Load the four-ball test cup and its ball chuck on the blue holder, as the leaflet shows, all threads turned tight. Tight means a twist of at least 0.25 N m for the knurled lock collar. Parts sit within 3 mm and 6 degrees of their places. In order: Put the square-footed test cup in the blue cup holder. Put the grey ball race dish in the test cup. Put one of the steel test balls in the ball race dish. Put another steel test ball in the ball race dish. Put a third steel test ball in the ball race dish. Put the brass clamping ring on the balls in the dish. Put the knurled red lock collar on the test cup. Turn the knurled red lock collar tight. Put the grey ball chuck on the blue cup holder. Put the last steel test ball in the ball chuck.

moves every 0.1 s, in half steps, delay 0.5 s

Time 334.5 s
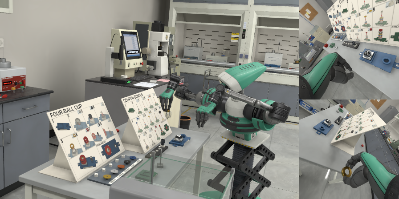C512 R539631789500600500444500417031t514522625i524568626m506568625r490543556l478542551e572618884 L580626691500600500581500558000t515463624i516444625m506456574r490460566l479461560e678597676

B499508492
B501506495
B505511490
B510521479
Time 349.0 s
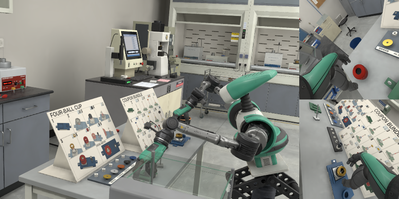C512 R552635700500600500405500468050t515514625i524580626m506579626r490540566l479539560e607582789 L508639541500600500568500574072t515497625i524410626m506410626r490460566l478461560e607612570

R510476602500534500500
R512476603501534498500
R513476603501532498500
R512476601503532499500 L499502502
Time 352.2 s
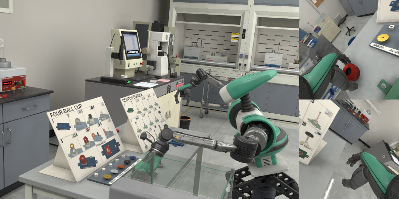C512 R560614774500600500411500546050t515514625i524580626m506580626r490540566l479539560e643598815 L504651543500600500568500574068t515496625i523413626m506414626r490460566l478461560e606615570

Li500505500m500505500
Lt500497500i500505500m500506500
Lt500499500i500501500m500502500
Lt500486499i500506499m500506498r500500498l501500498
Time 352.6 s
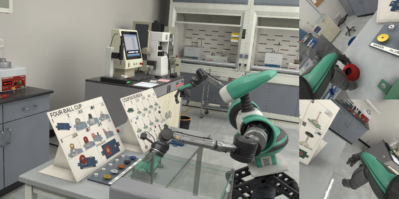C512 R560614774500600500411500546050t515514625i524580626m506580626r490540566l479539560e643598815 L504651543500600500568500574060t515494625i523418626m506419626r490460566l478461560e606615570

Lt501473496i499511498m500511496r500500497
L500498500t502467494i499514497m500514495l501500497
L500486500i498514497r500500497
L500470500t502466493i498518496m500518494r500500497l501500497
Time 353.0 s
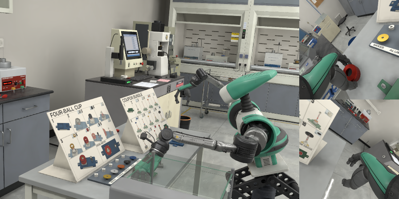C512 R560614774500600500411500546050t515514625i524580626m506580626r490540566l479539560e643598815 L504651543500600500568500574054t515493625i524424626m506424626r490460566l478461560e606615570

L502448501499502502500r500500497
L502430501499504502500r500500497l500500498
L503412508500508500500r500500497l500500498e489472506
L505398518501510498500e487466514
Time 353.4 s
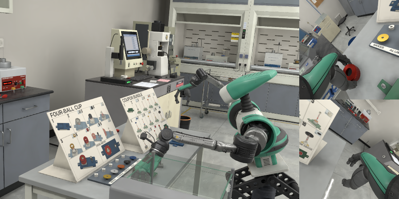C512 R560614774500600500411500546050t515514625i524580626m506580626r490540566l479539560e643598815 L504651543500600500568500574050t515490625i524424625m506425625r490460563l479461557e606615570

L513402539500510500500r499499498l500499498e495470506
L520420567500510500500
L527450588500510500500
L532476601500512500500t503466493r500499499l500499499
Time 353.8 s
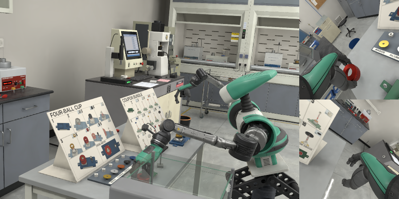C512 R560614774500600500411500546050t515514625i524580626m506580626r490540566l479539560e643598815 L505639543499600500569501572050t515490625i524425625m507425625r491460560l479461554e605613571

L533492608501512498500
L532498610501510498500
L533500613501510498500r500499499l500499499
L533502613503512499500
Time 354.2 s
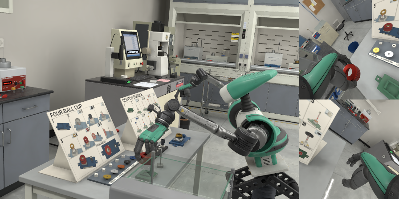C512 R560614774500600500411500546050t515514625i524580626m506580626r490540566l479539560e643597815 L508621553499600500574501567050t515490625i524425625m507425625r490459558l479460552e604607572

L534502611503512499500e501494503
L534500611503510499500e496488505
L533500613500510500500
L533502613501512498500
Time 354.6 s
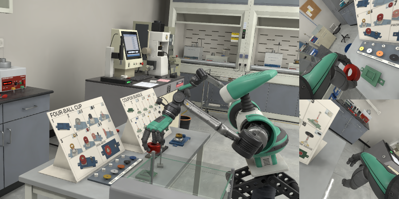C512 R560614774500600500411500546050t515514625i524580626m506580626r490540566l479539560e643597815 L515619575500600499579501561050t515490625i524425625m507425625r490459557l478459551e608609570

L533500613503512499500
L534500611503512499500
L534500611501512498500e469474523
L533500613501512498500
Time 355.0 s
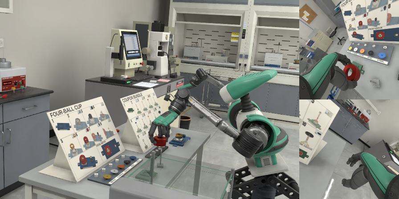C512 R560614774500600500411500546050t515514625i524580626m506580626r490540566l479539560e643597815 L522620598500600499584501555050t516490625i524425625m507425625r490458556l478458551e608608570

L533498613500510500500
L534500611502510501500
L535500609503512499500e456472546
R500498500 L534500611501512498500e455466554
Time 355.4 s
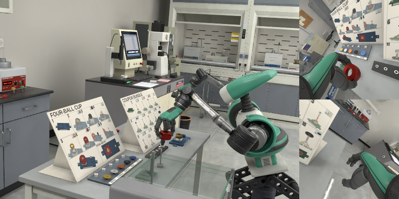C512 R560614774500600500411500546050t515514625i524580626m506580626r490540566l479539560e643598815 L529620621499600499588501547050t516490625i524425625m507425625r490458556l478458551e603606573

L534498611500512500500e457462559
L534498611502512501500e466452563
L535500609503512499500e472448569
L535502609501510498500e477446573
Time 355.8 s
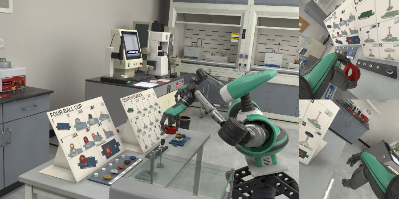C512 R560614774500600500411500546050t515514625i524580626m506580626r490540566l479539560e643597815 L536620644499600499591501541050t516490625i524425625m507425625r490458556l478458551e595600580

L533512608500510500500e475458577
L533526604502512501500e473474580
L526540585502510501500
L518552559501508498500
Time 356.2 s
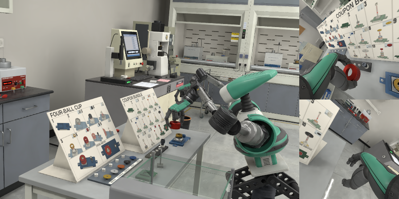C512 R560614774500600500411500546050t515514625i524580626m506580626r490540566l479539560e643597815 L543620667499600499594501533050t516490625i524425625m507425625r490458556l478458551e586592592

L511552534501506498500
L505542518502506501500t504466493i497518496r500499500
L503528508
L503516504
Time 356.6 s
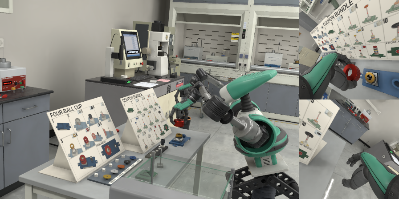C512 R560614774500600500411500546050t515514625i524580626m506580626r490540566l479539560e643597815 L550624688500600499597501525050t516490625i524425625m507425625r490458556l478458551e581583608

L503508504
hold
L500500500
Lt500466493m499517495
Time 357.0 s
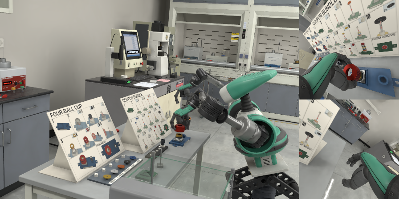C512 R560614774500600500411500546050t515514625i524580626m506580626r490540566l479539560e643597815 L552634695500600499598501522050t517490625i524425625m507426625r490458556l478458551e577585615

hold
hold
hold
L500500500
L501504498501500498500
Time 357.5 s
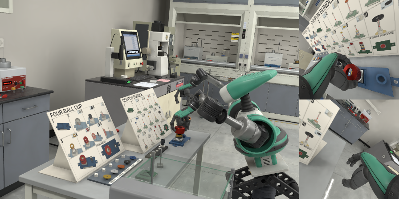C512 R560614774500600500411500546050t515514625i524580626m506580626r490540566l479539560e643597815 L552636696499600500598501521050t518490625i524425625m507426625r490457556l478458550e576586616

L501506498
L501508498
L501510498
L501510498t500466493
L500510500
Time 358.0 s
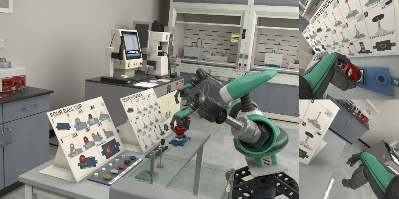C512 R560614774500600500411500546050t515514625i524580626m506580626r490540566l479539560e643597815 L552636696500600500598500521050t517490625i523425625m506426626r490457556l478458550e576586616

L502510501
L502512501e502496501
L502510501e502496501
L500510500
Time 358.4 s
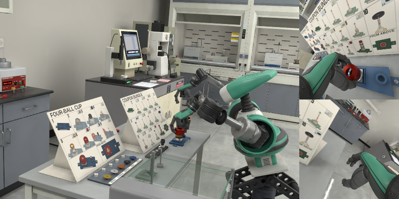C512 R560614774500600500411500546050t515514625i524580626m506580626r490540566l479539560e643597815 L552638695500600500598500521050t517490625i523425625m506426626r490457556l478458550e576587615

L500508500
L500510500
L500510500
L501510498
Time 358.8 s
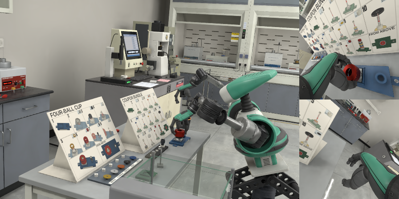C512 R560614774500600500411500546050t515514625i524580626m506580626r490540566l479539560e643597815 L552641695500600500598500521050t516490625i523425625m506426626r490457556l478458550e575588615

hold
hold
hold
L502498501500508500500t500465492m500518494
